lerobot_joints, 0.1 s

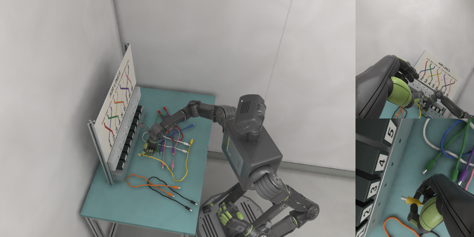R joints 17 54 -21 105 -132 78 -20, 502 -350 58, 70 43 -57, -29 -56 -78, 1, tips 18 35 106, 18 57 108, 7 45 63, -10 43 56, -22 42 51. L joints -48 14 29 135 143 -62 -31, 210 180 251, 8 -99 7, -85 -10 -51, 29, tips 15 -25 125, 21 -69 125, 4 -69 125, -12 -69 122, -27 -71 109. Torso joints 454. Base. Camera 644 779 1746, -20 -61 -77, -94 33 -2
{"right_j1.pos": 17.4, "right_j2.pos": 53.6, "right_j3.pos": -20.7, "right_j4.pos": 105.0, "right_j5.pos": -132.2, "right_j6.pos": 78.3, "right_j7.pos": -20.2, "right_grip.pos": 1, "right_thumb_x.pos": 17.5, "right_thumb_y.pos": 34.7, "right_thumb_z.pos": 106.1, "right_index_x.pos": 18.4, "right_index_y.pos": 57.4, "right_index_z.pos": 107.8, "right_middle_x.pos": 6.6, "right_middle_y.pos": 44.8, "right_middle_z.pos": 62.9, "right_ring_x.pos": -9.9, "right_ring_y.pos": 43.3, "right_ring_z.pos": 55.7, "right_little_x.pos": -21.7, "right_little_y.pos": 41.6, "right_little_z.pos": 50.7, "left_j1.pos": -48.0, "left_j2.pos": 14.1, "left_j3.pos": 29.0, "left_j4.pos": 134.7, "left_j5.pos": 142.6, "left_j6.pos": -61.9, "left_j7.pos": -31.3, "left_grip.pos": 30, "left_thumb_x.pos": 15.3, "left_thumb_y.pos": -24.9, "left_thumb_z.pos": 124.5, "left_index_x.pos": 21.0, "left_index_y.pos": -68.8, "left_index_z.pos": 125.3, "left_middle_x.pos": 4.1, "left_middle_y.pos": -69.1, "left_middle_z.pos": 125.2, "left_ring_x.pos": -12.4, "left_ring_y.pos": -69.3, "left_ring_z.pos": 121.7, "left_little_x.pos": -27.4, "left_little_y.pos": -71.4, "left_little_z.pos": 109.3, "t1.pos": 453.9, "forward.pos": 0.0, "left.pos": 0.0, "turn_left.pos": 0.0}

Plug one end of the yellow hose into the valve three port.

{"right_j1.pos": 18.1, "right_j2.pos": 51.0, "right_j3.pos": -20.7, "right_j4.pos": 101.4, "right_j5.pos": -136.2, "right_j6.pos": 77.4, "right_j7.pos": -19.2, "right_grip.pos": 0, "right_thumb_x.pos": 20.9, "right_thumb_y.pos": 60.4, "right_thumb_z.pos": 88.1, "right_index_x.pos": 24.5, "right_index_y.pos": 32.2, "right_index_z.pos": 88.6, "right_middle_x.pos": 6.6, "right_middle_y.pos": 44.8, "right_middle_z.pos": 62.9, "right_ring_x.pos": -10.0, "right_ring_y.pos": 43.5, "right_ring_z.pos": 55.6, "right_little_x.pos": -21.6, "right_little_y.pos": 41.8, "right_little_z.pos": 50.6, "left_j1.pos": -48.0, "left_j2.pos": 14.0, "left_j3.pos": 28.9, "left_j4.pos": 134.6, "left_j5.pos": 142.6, "left_j6.pos": -62.1, "left_j7.pos": -31.4, "left_grip.pos": 30, "left_thumb_x.pos": 15.4, "left_thumb_y.pos": -24.6, "left_thumb_z.pos": 124.6, "left_index_x.pos": 21.0, "left_index_y.pos": -68.6, "left_index_z.pos": 125.8, "left_middle_x.pos": 4.1, "left_middle_y.pos": -69.3, "left_middle_z.pos": 125.3, "left_ring_x.pos": -12.5, "left_ring_y.pos": -69.2, "left_ring_z.pos": 121.7, "left_little_x.pos": -27.3, "left_little_y.pos": -71.0, "left_little_z.pos": 109.1, "t1.pos": 454.6, "forward.pos": 0.2, "left.pos": -0.1, "turn_left.pos": 0.0}
